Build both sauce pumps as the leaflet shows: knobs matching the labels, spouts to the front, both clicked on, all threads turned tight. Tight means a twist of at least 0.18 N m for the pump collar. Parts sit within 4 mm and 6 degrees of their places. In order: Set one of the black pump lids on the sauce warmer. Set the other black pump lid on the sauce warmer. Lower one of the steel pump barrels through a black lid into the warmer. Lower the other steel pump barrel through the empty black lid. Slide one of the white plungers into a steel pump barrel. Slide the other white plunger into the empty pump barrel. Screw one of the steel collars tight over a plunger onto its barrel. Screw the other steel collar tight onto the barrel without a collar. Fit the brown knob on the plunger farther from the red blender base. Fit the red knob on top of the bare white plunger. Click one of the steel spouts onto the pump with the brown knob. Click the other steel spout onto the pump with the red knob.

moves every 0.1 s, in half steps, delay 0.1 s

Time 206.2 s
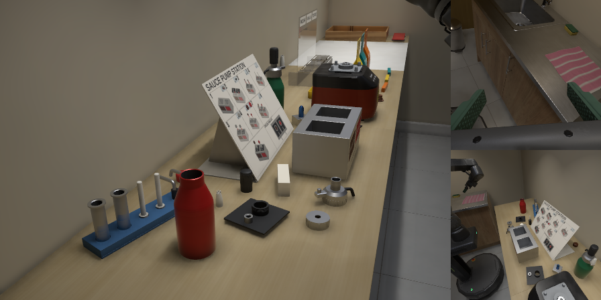C523 R598536379535553423424468444110e664468422

hold
R499500502
R490502506503504499500
R475508514504512497500
R459512524507520495500
R445518535510526494500
R430524548513532491500
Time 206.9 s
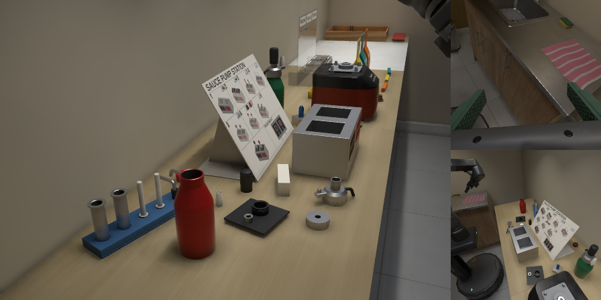C523 R593537382530555422419472449110e661468422

R417530564514540489500
R408534582517548488500
R403540601518554487500
R400546620519560485500
R402552644520564483500
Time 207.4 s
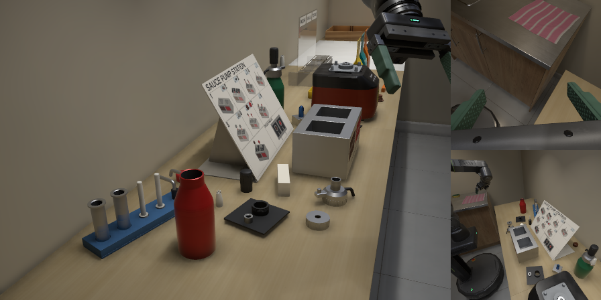C523 R568547404503565424402488486110e646469425

R410556668518570482500
R420560688518574482500
R434562706517578484500
R450562723515582483500
R466562740512588484500
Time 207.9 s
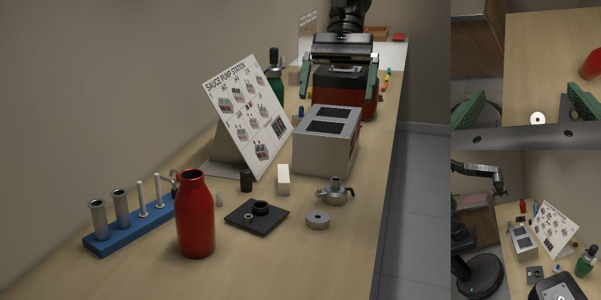C523 R546562452470577444413502549110e630473438

R486560750511590487500
R511558753510590489500
R538556753511590492500
R560554744509588495500
R580550731508584497500
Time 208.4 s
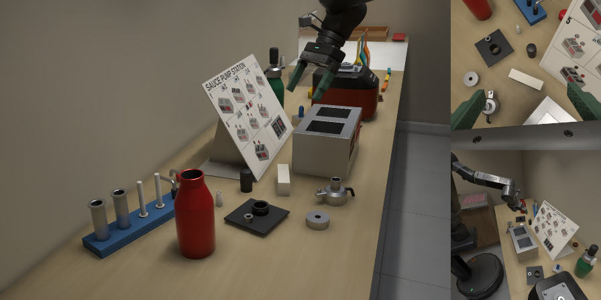C523 R546577511451585480468504595110e623480457

R594546716506580501500
R603540698507574504500
R606534678508570506500
R604526654508564506500
R601520630507556508500
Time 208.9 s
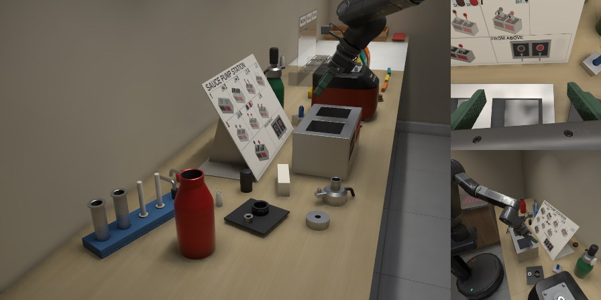C523 R570589567449584520537500593110e626490480

R591516605507546508500
R576514580506536505500
R557508557504526504500
R537504534503518504500
R517500515
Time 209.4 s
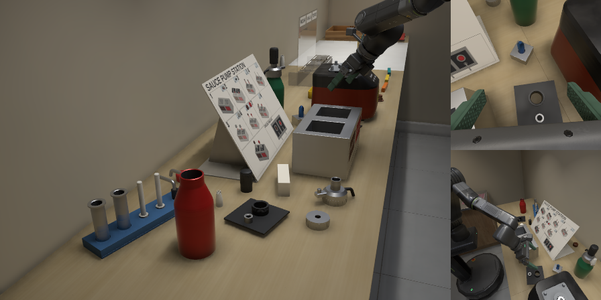C523 R592594593456580542569500572110e632497491

hold
R501496498
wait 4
R503496495
hold
R502496496
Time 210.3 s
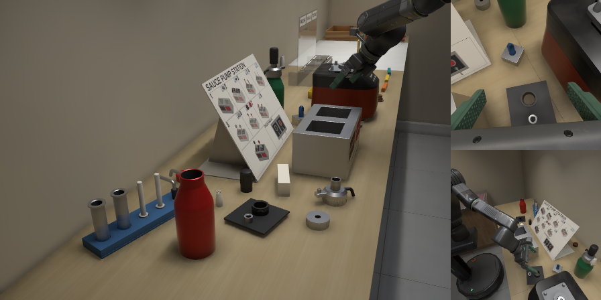C523 R594594596457579544572500570110e633497492

hold
hold
R501512498500500500485
R501530498500500500462
R501556498
R502572496502500501460
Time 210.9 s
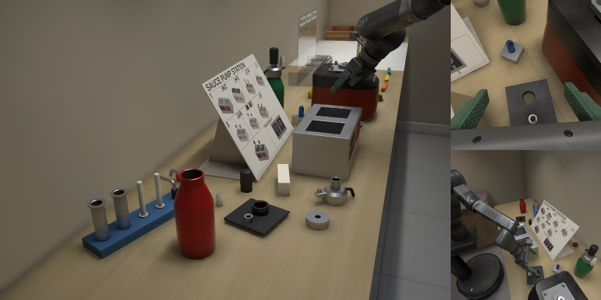C523 R594598596458579544572500570091e632499493

R502582496502500501481
R502576496
R501558498
R501538498
R501518498
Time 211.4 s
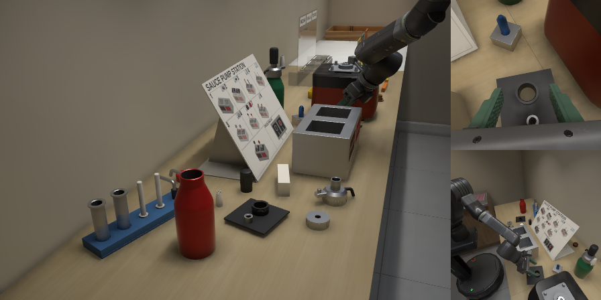C523 R594617595457579544572500570061e630507500

hold
hold
R497510501
R494524504500502500500
R490536506
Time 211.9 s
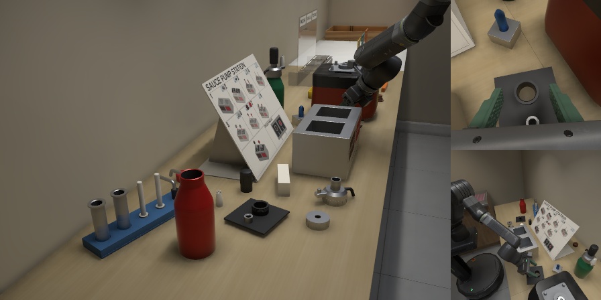C523 R593622596458579544572500569061e629511503

R492538507
R493532505
R496520504500500500500
R497510501
hold
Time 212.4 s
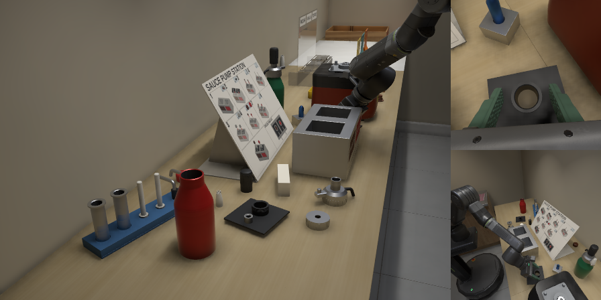C523 R592629598458579544572500569061e627516506

hold
R501496498500500500460
R501496498500500500460
R501498498500500500460
hold
R501498498500500500460
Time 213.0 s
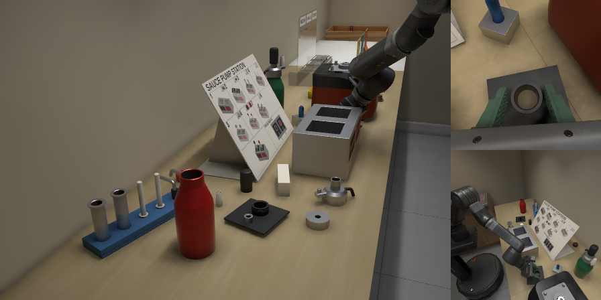C523 R591629598458579544572500569040e627516506

R502498496500500500490
R502498496500500500490
R501498498500500500490
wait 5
R502478496
R504456497
R504428496
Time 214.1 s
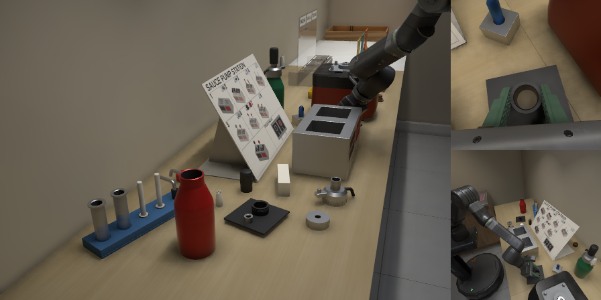C523 R591627598458579544572500569039e627516506

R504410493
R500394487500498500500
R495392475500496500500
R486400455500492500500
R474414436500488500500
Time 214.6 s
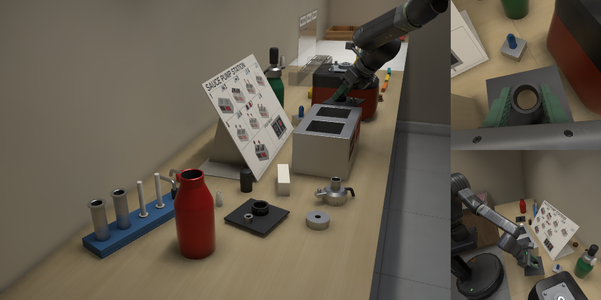C523 R591602594457579543571500571039e630502496

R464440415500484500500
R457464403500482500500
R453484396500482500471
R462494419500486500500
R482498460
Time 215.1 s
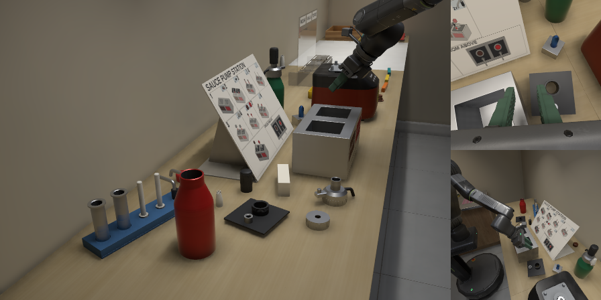C523 R580591571451579537560500580029e630489479

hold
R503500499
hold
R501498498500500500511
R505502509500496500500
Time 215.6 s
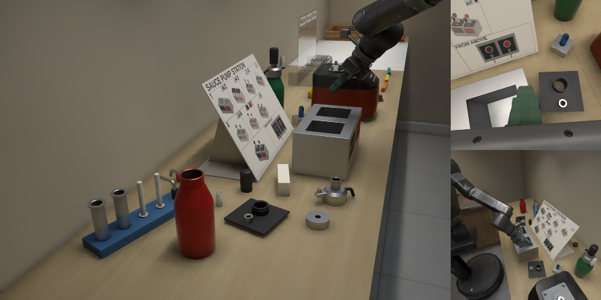C523 R579591569451580536559500581000e630487476

R508512524500492500534
R515526546500486500500
R520536563502480501521
R524550572502476501500
R524562568500478500507
